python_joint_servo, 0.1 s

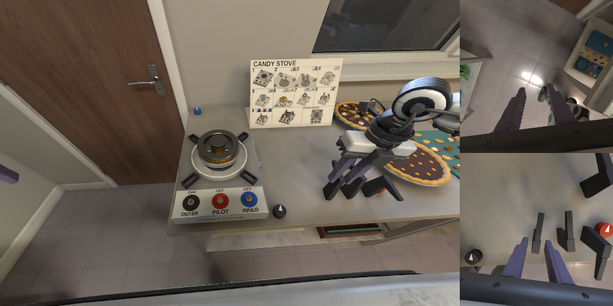R joints 100 78 -101 120 -89 88 -126, 368 -354 93, 0 0 -100, -20 -98 0, 34. L joints 117 89 -91 112 101 -114 -121, 330 450 228, 0 0 -100, 54 -84 0, 44. Torso joints 387. Base. Camera 148 -5 493, 65 -5 -76, -7 -100 0
right.servo_j([1.748, 1.358, -1.767, 2.099, -1.551, 1.538, -2.204])
right.gripper.move(0.034)
left.servo_j([2.046, 1.546, -1.596, 1.952, 1.762, -1.981, -2.120])
left.gripper.move(0.044)
torso.move(0.387)
base.move(0.000, 0.000, 0.000)

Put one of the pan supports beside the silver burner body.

right.servo_j([1.695, 1.357, -1.791, 2.098, -1.599, 1.476, -2.202])
